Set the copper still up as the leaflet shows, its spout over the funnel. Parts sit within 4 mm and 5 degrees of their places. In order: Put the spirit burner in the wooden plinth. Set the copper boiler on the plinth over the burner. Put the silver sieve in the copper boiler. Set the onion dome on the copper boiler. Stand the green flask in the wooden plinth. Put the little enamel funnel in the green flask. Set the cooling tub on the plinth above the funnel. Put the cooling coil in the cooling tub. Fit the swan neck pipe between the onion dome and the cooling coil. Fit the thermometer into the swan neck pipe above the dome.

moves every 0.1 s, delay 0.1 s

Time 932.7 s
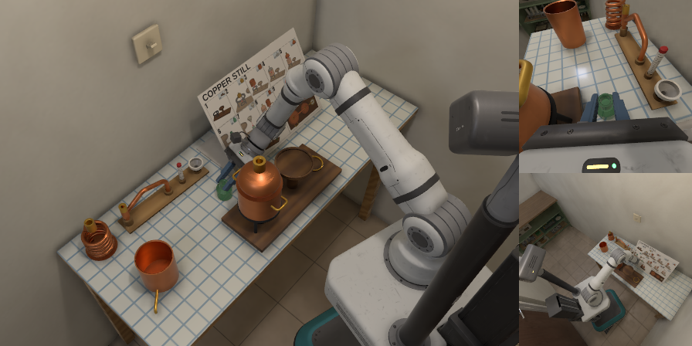C553 R475798468438564454441501581025e541680459

R511483512
R513483513
R514482512
R516482509
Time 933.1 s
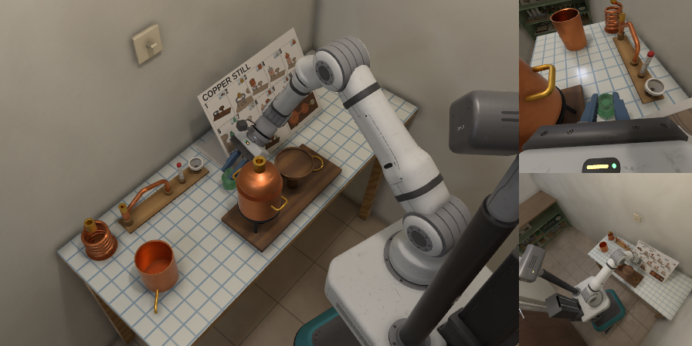C553 R480790472438564454441501581025e546675459

R517483508
R517483507
R516483508500501500500
R514485510500507500500
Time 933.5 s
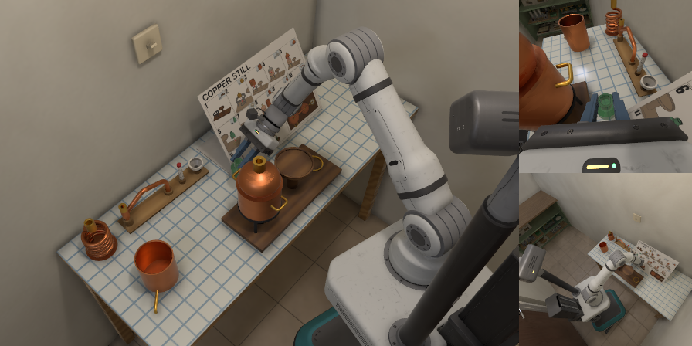C553 R486784475438564454441501581025e552669459

R513488512500513500500
R511491513500516500500
R510493513500517500500
R509496513500519499500
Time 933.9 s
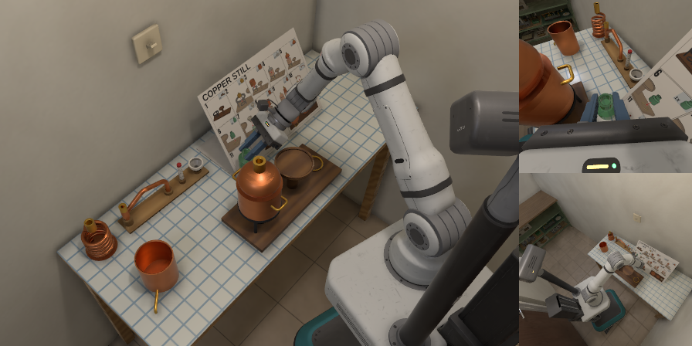C553 R492778481431564467457501590025e558663458

R509496513500519500500
R508497512500519500500
R508497513500519500500
R509498512500519500500
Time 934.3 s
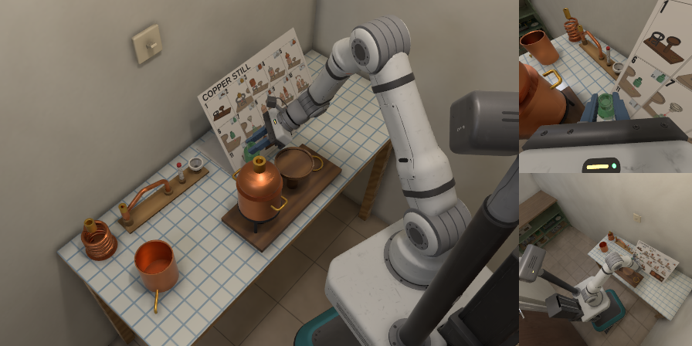C553 R495777487424564487484501599025e562658455

R510498512500519500500
R510498512500519500500
R509498512500519500500
R510499511500519500500
